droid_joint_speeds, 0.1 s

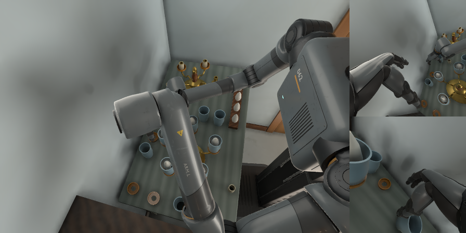R joints 10 20 -21 92 10 -59 19, 592 -217 137, -1 -2 -100, 99 12 -1, 76, tips 17 0 124, 28 93 125, 6 93 124, -13 40 66. L joints 53 35 -22 114 65 -96 12, 559 48 524, 1 -1 -100, -62 78 -1, 96, tips 17 13 122, 29 -106 123, 6 -107 125, -13 -40 67. Torso joints 850. Base. Camera 394 319 1018, 12 -51 -86, -99 -9 -8

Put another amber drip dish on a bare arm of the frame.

[0.71, 0.04, -0.45, -0.88, 1.10, 0.46, -1.23, 0.21, 0.000, 0.000, 0.000, 0.000, 0.000, 0.000, 0.000, 0.000, 0.000, 0.000, 0.000, 0.000, 0.00, 0.00, 0.00, 0.00, 0.00, 0.00, 0.00, 0.00, 0.000, 0.000, 0.000, 0.000, 0.000, 0.000, 0.000, 0.000, 0.000, 0.000, 0.000, 0.000, 0.000, 0.000, 0.000, 0.00]
